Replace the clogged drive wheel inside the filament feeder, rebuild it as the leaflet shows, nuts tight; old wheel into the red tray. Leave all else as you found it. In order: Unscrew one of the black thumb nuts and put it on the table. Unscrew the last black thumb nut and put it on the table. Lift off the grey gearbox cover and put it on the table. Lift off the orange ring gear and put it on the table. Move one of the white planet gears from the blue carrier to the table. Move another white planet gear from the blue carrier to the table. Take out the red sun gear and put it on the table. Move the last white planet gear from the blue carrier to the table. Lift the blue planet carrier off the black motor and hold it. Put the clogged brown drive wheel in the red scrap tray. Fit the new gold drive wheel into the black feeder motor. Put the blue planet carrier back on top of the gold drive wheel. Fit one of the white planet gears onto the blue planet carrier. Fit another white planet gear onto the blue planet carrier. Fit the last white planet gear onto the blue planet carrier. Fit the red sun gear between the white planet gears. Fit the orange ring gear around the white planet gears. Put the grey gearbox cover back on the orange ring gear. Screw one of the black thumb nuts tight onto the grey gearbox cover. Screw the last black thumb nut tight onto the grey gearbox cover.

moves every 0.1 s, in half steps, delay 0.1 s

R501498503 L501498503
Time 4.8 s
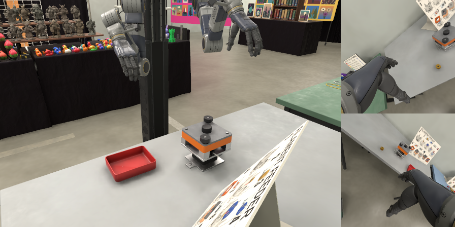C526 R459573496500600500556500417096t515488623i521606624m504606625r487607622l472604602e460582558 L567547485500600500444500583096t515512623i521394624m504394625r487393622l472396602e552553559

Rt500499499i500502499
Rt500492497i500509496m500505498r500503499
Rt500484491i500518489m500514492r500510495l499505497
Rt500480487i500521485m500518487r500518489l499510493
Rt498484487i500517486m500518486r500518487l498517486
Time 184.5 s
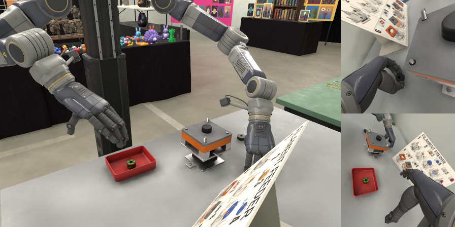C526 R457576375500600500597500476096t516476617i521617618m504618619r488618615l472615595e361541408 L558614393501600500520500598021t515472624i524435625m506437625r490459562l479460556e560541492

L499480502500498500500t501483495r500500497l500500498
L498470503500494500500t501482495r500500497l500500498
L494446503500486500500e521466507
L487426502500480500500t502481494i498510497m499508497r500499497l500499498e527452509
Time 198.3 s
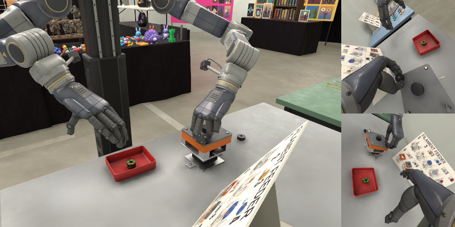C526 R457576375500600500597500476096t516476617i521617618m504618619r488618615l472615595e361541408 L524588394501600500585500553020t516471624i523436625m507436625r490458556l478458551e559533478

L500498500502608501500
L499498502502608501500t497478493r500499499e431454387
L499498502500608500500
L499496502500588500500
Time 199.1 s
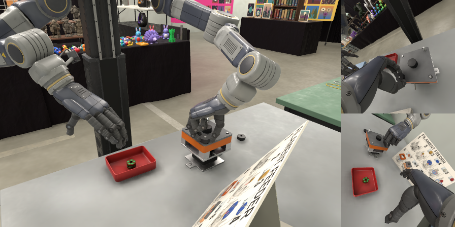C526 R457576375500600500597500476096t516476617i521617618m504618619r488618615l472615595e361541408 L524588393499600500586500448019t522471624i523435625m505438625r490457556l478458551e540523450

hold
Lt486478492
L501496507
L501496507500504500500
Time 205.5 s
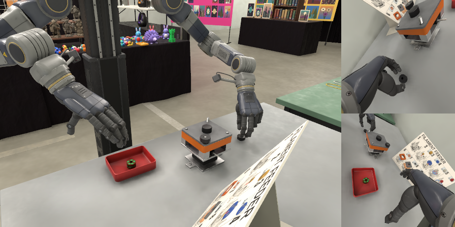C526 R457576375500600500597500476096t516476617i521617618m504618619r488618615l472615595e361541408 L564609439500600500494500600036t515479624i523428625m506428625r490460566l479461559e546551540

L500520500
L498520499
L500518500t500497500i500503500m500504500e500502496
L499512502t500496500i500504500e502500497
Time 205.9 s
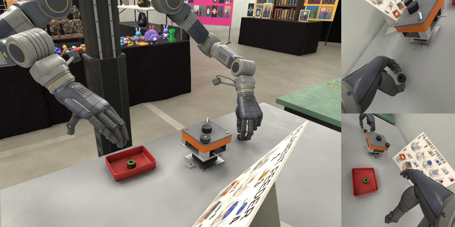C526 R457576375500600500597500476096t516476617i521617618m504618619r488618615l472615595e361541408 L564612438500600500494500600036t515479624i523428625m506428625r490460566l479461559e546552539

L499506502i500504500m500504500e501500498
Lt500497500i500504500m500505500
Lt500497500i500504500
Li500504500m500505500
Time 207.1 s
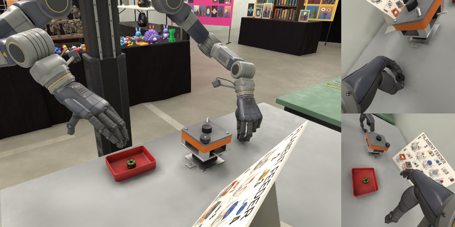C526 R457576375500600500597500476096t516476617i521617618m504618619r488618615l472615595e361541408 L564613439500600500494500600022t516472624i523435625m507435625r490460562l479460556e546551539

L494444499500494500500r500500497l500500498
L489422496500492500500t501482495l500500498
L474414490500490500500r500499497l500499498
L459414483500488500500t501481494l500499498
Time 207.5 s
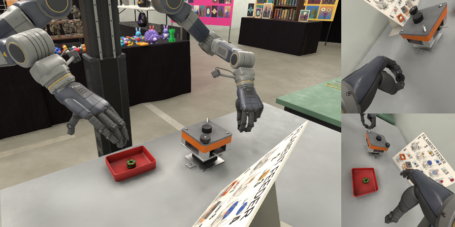C526 R457576375500600500597500476096t516476617i521617618m504618619r488618615l472615595e361541408 L562599438500600500489500599021t516472624i524436625m506436625r490460559l479460553e548549540

L444424477500488500500t501479493i498511497m500511496e521492475
L432436470500490500500t502477492i498512496m500512495r500499499l500499499
L421454464500490500500
L415470463500488500500r500499499
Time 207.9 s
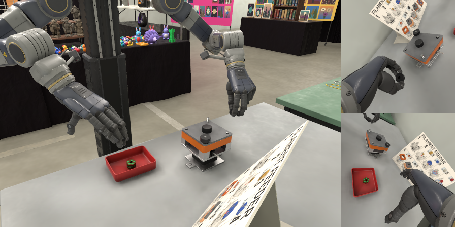C526 R457576375500600500597500476096t516476617i521617618m504618619r488618615l472615595e361541408 L549583432500600500480500598021t516472624i524436625m506436625r490459557l478459551e552549532

L419482465500490500500r499499499
L432492470500492500500
L454504480500494500500
L471510490e497506477
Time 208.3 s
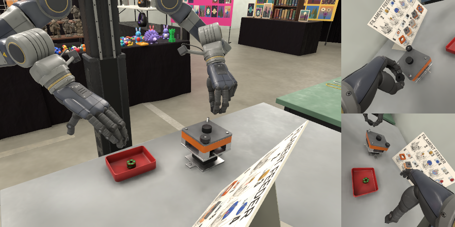C526 R457576375500600500597500476096t516476617i521617618m504618619r488618615l472615595e361541408 L533581424500600500473500596021t516472624i524436625m506436625r490458556l478459551e552554520

L485508498500498500500
L497504501
L499502502
hold
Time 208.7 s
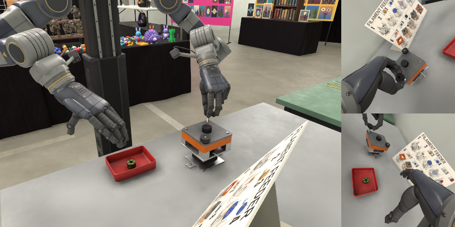C526 R457576375500600500597500476096t516476617i521617618m504618619r488618615l472615595e361541408 L531582423500600500472500596021t516472624i524436625m506436625r490458556l478459551e551554518

hold
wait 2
L501502503
L499506502499500502500
L499510502
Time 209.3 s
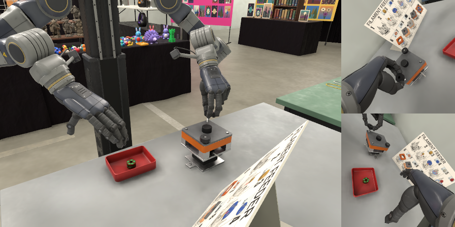C526 R457576375500600500597500476096t516476617i521617618m504618619r488618615l472615595e361541408 L531583423500600500472500596021t516472624i524436625m506436625r490458556l478459551e551555519

L501510503
L501510503
L499512502
L499512502
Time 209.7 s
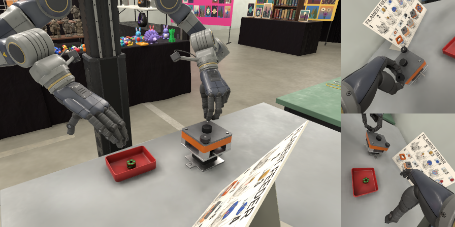C526 R457576375500600500597500476096t516476617i521617618m504618619r488618615l472615595e361541408 L531586423500600500472500596021t516472624i524436625m506436625r490458556l478459551e550556520

L499508502500508500500
L499502502500544500500
L498502503500582500500t501477492m500511496
L498502503500596500500
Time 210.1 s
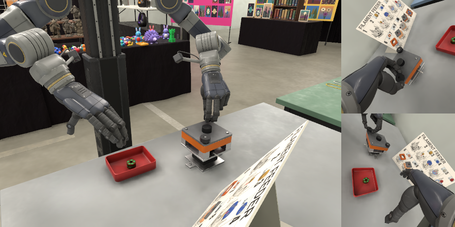C526 R457576375500600500597500476096t516476617i521617618m504618619r488618615l472615595e361541408 L531587423500600500504500600020t516472624i524436625m506436625r490458556l478459551e555549523

L501502503500594500500
L501502503500592500500
L501502503499596502500
L499500502499584502500
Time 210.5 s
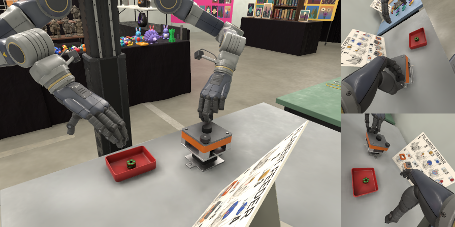C526 R457576375500600500597500476096t516476617i521617618m504618619r488618615l472615595e361541408 L531587423500600500568500573020t516472624i524436625m506436625r490458556l478459551e564537516

L499500502499546502500
hold
L499500502
hold
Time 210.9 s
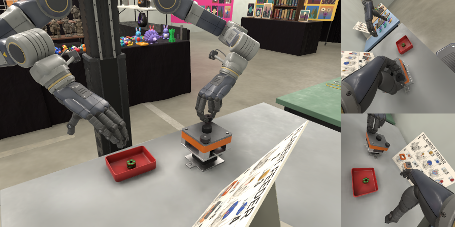C526 R457576375500600500597500476096t516476617i521617618m504618619r488618615l472615595e361541408 L531587423499600500581501558020t516472624i524436625m506436625r490458556l478459551e564537512

L499500502500510500500t500486496i499507498m500507497
L499500502500532500500t500498500i500501500m500501500
L497500501500540500500t500501500i500499500m500499500
L494498499500524500500t500502500i500497500m500498500
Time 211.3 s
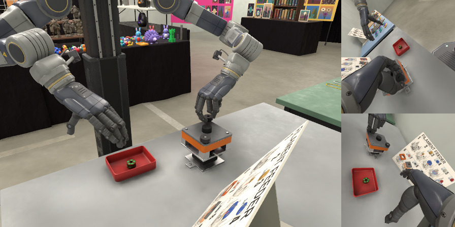C526 R457576375500600500597500476096t516476617i521617618m504618619r488618615l472615595e361541408 L530587423499600500591501542023t516474624i524435625m506436625r490458556l478459551e565536507

L489496491t499503500i500496500m500496500
L488496477t499504500i500494500m500493500r500501501l500501501
L482498467r501503503l500501504e501492462
L469498469t497499499i500497500r500501506l500501503
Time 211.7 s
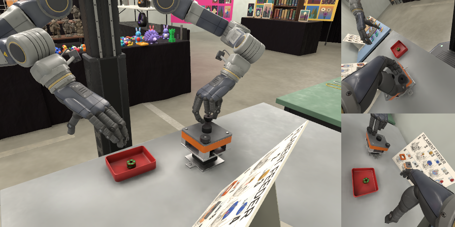C526 R457576375500600500597500476096t516476617i521617618m504618619r488618615l472615595e361541408 L528586419500600500592500539040t517484625i524430625m506429625r490459557l478459552e565535502

L459498483t497495499r500501505l501501506
L455498507t500492499i500499500m501499500l501501504
L465498526t503491499r500500502l501501504
L482498540t507492500r500500502
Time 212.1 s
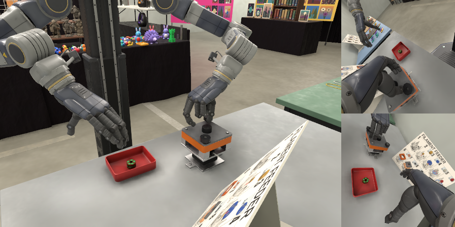C526 R457576375500600500597500476096t516476617i521617618m504618619r488618615l472615595e361541408 L521586418500600500592501539034t509477623i524428625m506428625r490460563l479461558e564536500

L505500544t508498501r500500502
L529502535t507503502r500500502l500500501e505494532
L540504518t504506502r500500502e505490519
L541502496t500508502e503494499
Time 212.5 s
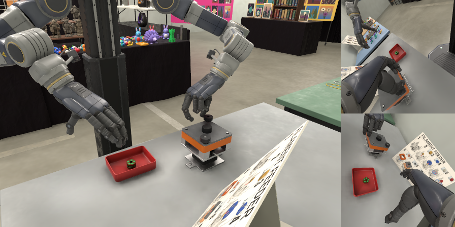C526 R456576375500600500597500476096t516476617i521617618m504618619r488618615l472615595e361541408 L524586425499600500592501539029t520471623i524428625m507427625r490460565l479461560e565535507

L533502478t497510501
L515500465t494509501
L494498462t491504500
L474498469t492499500
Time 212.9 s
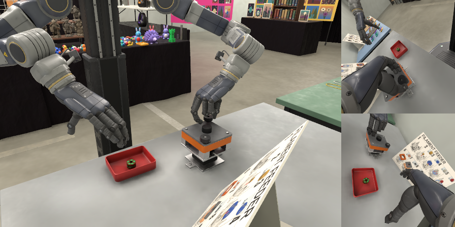C526 R457576375500600500597500477096t516476617i521617618m504618619r488618615l472615595e361541408 L528587419499600500592500539044t518486625i524428625m507427625r490460566l478461560e565535502

L461498484t494495499
L457498507t497492499
L465498526t501490499
L482498540500500500500t506491500e503500527
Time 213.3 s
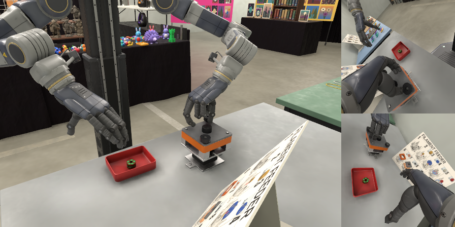C526 R457576375500600500597500476096t516476617i521617618m504618619r488618615l472615595e361541408 L521586418500600500592501539038t504481623i524428625m507427625r490460566l478461560e564536500

L503500543t511495500
L526502535t511502501
L539502520t509507502
L545502498t504511503
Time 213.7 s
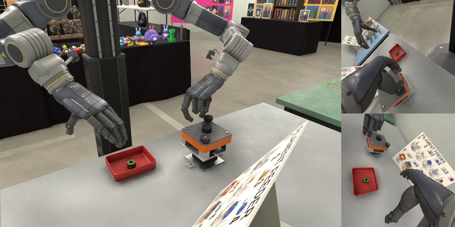C526 R456576375500600500597500476096t516476617i521617618m504618619r488618615l472615595e361541408 L524586425500600500592500538026t520469622i524428625m507427625r490460566l478461560e565536507

L538502478t499513502
L518502464t494512502
L495500460t491507500e500492463
L473498471t491501500e500492468
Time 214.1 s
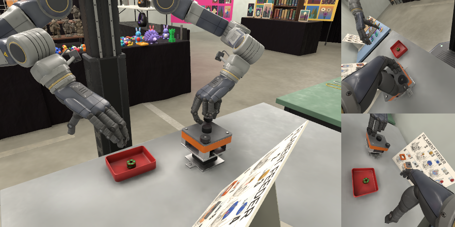C526 R457576375500600500597500477096t516476617i521617618m504618619r488618615l472615595e361541408 L528587419500600500592500539044t520487625i524428625m507427625r490460566l478461560e565535501

L460498486t493496499
L458498508t497493500
L465498526t501490500
L483498538t507490500
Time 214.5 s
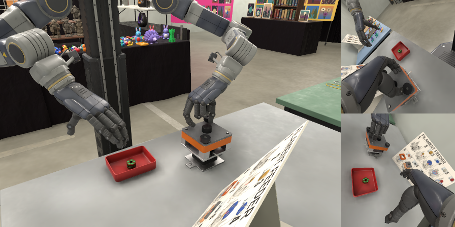C526 R457576375500600500597500476096t516476617i521617618m504618619r488618615l472615595e361541408 L521587418500600499592500539040t503483624i524428625m507427625r490460566l478461560e564536500

L502500545t512493500
L525502537t513501501
L541504521t510507502
L545504498t505511502e504490500
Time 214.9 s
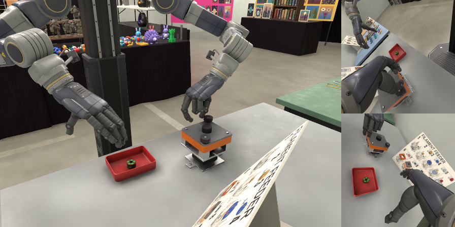C526 R456576375500600500597500476096t516476617i521617618m504618619r488618615l472615595e361541408 L524587425500600500592500538026t520469623i524428625m507427625r490460566l478461560e564536507

L538502478t500512502
L518502464t496511502
L494500462t492506501
L473498471t491501500
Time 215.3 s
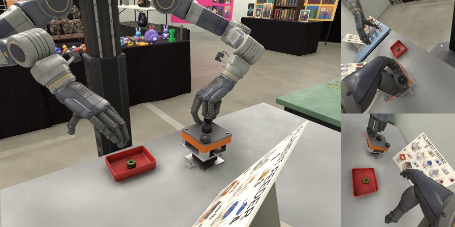C526 R457576375500600500597500477096t516476617i521617618m504618619r488618615l472615595e361541408 L528587419500600500592500539044t522487625i524428625m507427625r490460566l478461560e565535501

L461498487t491495499
L458498506t495491499
L464498523t500488499
L480498539t506487500e504500530
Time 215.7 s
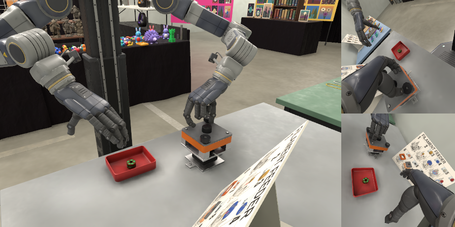C526 R457576375500600500597500476096t516476617i521617618m504618619r488618615l472615595e361541408 L521587418500600500592500539042t503485623i524428625m507427625r490460566l478461560e564536500

L500500544t512490500
L524502539t514498501
L540502523t511505502
L545502498t506510503
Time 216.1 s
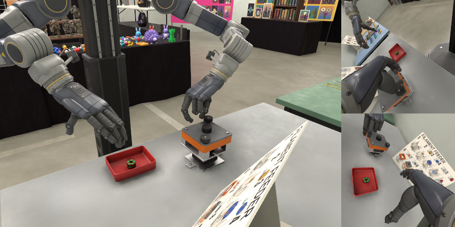C526 R456576375500600500597500476096t516476617i521617618m504618619r488618615l472615595e361541408 L524587425500600500592500538025t519468622i524428625m507427625r490460566l478461560e565536507

L538502485t501512503
L521502487t496512502
L510502494t492509501
L510502503t491505500
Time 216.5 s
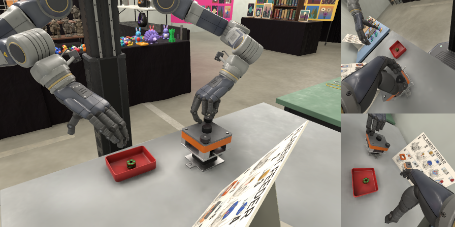C526 R457576375500600500597500477096t516476617i521617618m504618619r488618615l472615595e361541408 L529588423500600500592500539039t520481625i524428625m507427625r490460566l478461560e565536505

L511500509t495500499
Lt497497499
hold
L499500502t500498500
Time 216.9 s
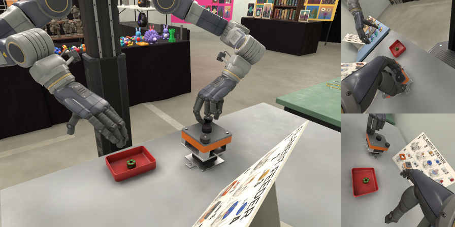C526 R457576375500600500597500476096t516476617i521617618m504618619r488618615l472615595e361541408 L531588423500600500592500539038t515480624i524428625m507427625r490460566l478461560e565536506

hold
L499500502500482500500t500499500
L501500503500440500500e497504549
L500500504501410498500
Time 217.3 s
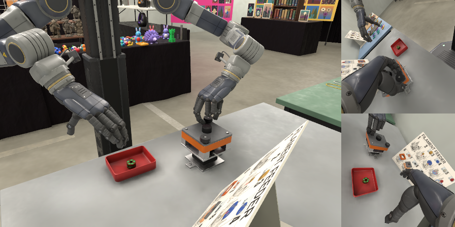C526 R457576375500600500597500476096t516476617i521617618m504618619r488618615l472615595e361541408 L531588423500600500582500557037t515479624i524428625m507427625r490460566l478461560e565536512

L498498503500404500500e472538565
L498498503500408500500
L500498500500408500500e462550531
L498500499500406500500
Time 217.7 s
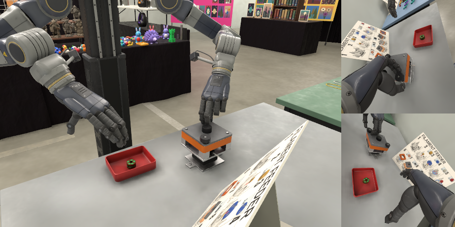C526 R457576375500600500597500476096t516476617i521617618m504618619r488618615l472615595e361541408 L531588424500600501525499597037t515479624i524428625m507427625r490460566l478461560e558545523

L498498499498402499500
L499498502499396497500
L499498502501392498500t500495500i500504500m500504500
L499500502503390499500e440558415
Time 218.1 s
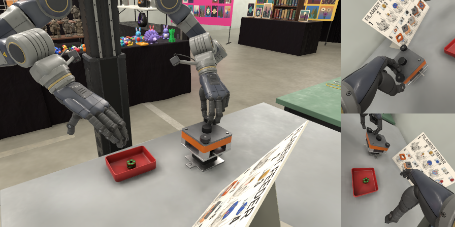C526 R457576375500600500597500476096t516476617i521617618m504618619r488618615l472615595e361541408 L531587423499600499449500586035t515478624i524429625m507428625r490460566l478461560e544561517

L501502503503390499500i500504500m500504500
L501502503503392499500t500496500i500504500m500504500e458522396
L498502503503420499500t501500500i500504500m500504500
L498502503501464498500i500504500m500504500
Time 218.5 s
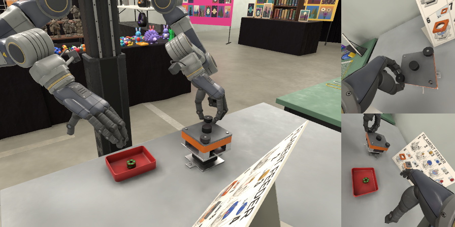C526 R457576375500600500597500476096t516476617i521617618m504618619r488618615l472615595e361541408 L531588423499600499404499529026t515475624i524434625m507433625r490460566l478461560e535567498

Li500504500m499500500
Lt500501500i500504500m500499500
L498500503503528499500t500494499i499501500m500503499
L499500502503570499500t501486497i499505498m500507498r500500497l501500498e523496564
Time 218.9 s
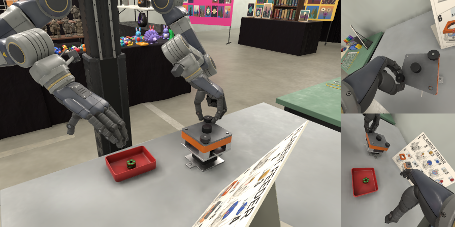C526 R457576375500600500597500476096t516476617i521617618m504618619r488618615l472615595e361541408 L531588423500600500406500533025t515475624i524436626m506434625r490460566l478461560e535567498

L501500503500596500500t501480495i498508497m499510497l501500497e536486590
L500498504499602502500t500483495m499508497r500500497
L500498504499604502500t500481495i499508498m500508497r500500497l501500497e554452584
L502498504498604499500t500480493i499510497m500510496r500500497
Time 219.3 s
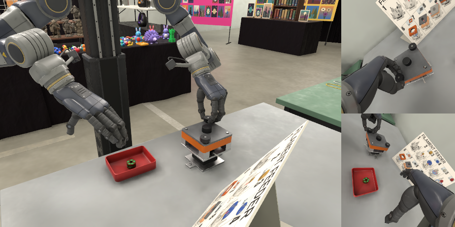C526 R457576375500600500597500476096t516476617i521617618m504618619r488618615l472615595e361541408 L530588423500600501454499589020t517472624i523437625m506436625r490460562l479461557e544561517

L502500504498602499500t500478492i498511496m500511495r500500497l500500498
L502500504499600502500t499478492i498511496r500500497l500500498
L502500504501598503500l500500498
L503498502499594502500r500499498l500499498
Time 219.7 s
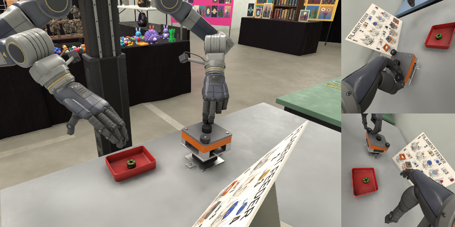C526 R457576375500600500597500476096t516476617i521617618m504618619r488618615l472615595e361541408 L530588424500600501528499596020t517471624i524437625m506436625r490460559l479461554e559544522

L503498502497594501500
L503498502497600501500
L502498501500604500500t498479493r500499499l500499499
L502498501500604500500
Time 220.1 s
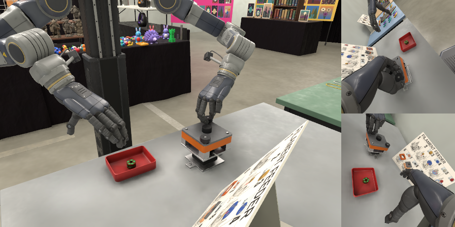C526 R457576375500600500597500476096t516476617i521617618m504618619r488618615l472615595e361541408 L530588424500600500586500551020t517471624i524437625m506436625r490459558l479460552e564537510

L502498501500604500500
L502498501500604500500t496480493r499499499l500499499e500466392
L502498501500604500500
L502498501500604500500e482464395
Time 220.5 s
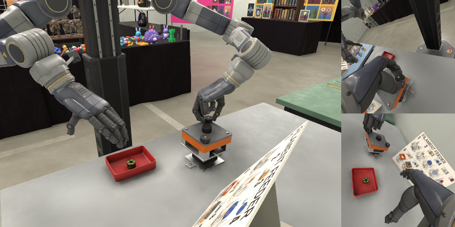C526 R457576375500600500597500476096t516476617i521617618m504618619r488618615l472615595e361541408 L531588423500600499597500476019t520471624i523436625m506437624r490458557l478458551e564531489

L501496503500606500500t492480493m500510496r500498499
L501496503501606498500e471462410
L502498501501604498500t487480493i499513496e471448417
L500498500500606500500e473436427
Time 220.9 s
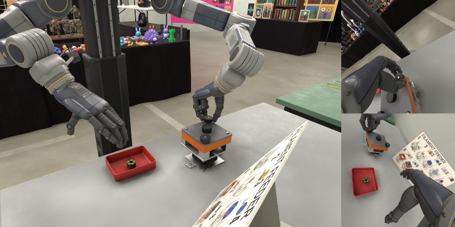C526 R457576375500600500597500476096t516476617i521617618m504618619r488618615l472615595e361541408 L531588423500600500552500415017t525469623i524437625m504437624r490457556l478458551e559522470

L500496500500590500500t482482493e476444445
L492496498500550500500t494483493i498508497
L490496497t494481493i498508498m501514496
hold
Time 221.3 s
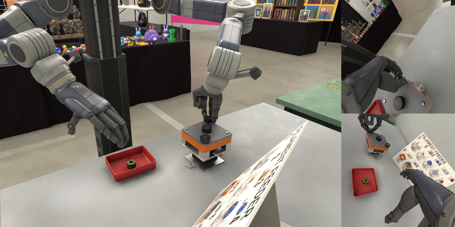C526 R457576375500600500597500477096t516476617i521617618m504618619r488618615l472615595e361541408 L532588424500600500514500401011t526464622i523441624m505436625r490457556l478458551e556515464

hold
L492496498499490502500t494485495i499507498m500512495
L492494498497480501500t493495498i499500499m501505497r500502503l500501501
L492494498498484499500t490508502i500491501m501496499r500502507l501502505
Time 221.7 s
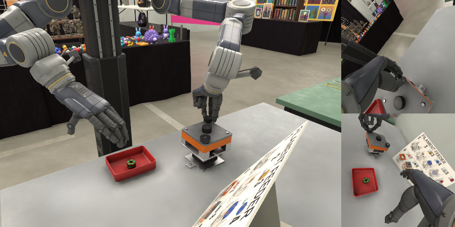C526 R457576375500600500597500476096t516476617i521617618m504618619r488618615l472615595e361541408 L532588424500600500521500402010t526463622i524441625m505435626r490457556l478458551e556516465

Lt489516502i501487501m501492499r500502506
Lt488516502i500487501m501493500l501501504
Lt490513500i500493500m500494500r500500502
Lt497504500m500498500r500500502l500500502
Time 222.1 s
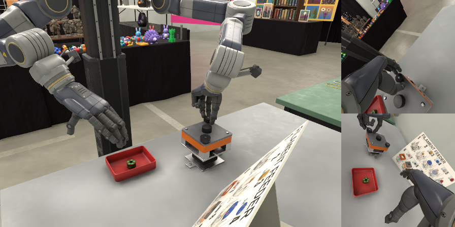C526 R456576375500600500597500476096t516476617i521617618m504618619r488618615l472615595e361541408 L531587423500600500523500403037t514480624i524427625m506427625r490459562l479460556e556516464

Lt501500500r500500502
Lt502498500i500501500m500501500r500500502l500500502
L501500505
L500500504r500501501
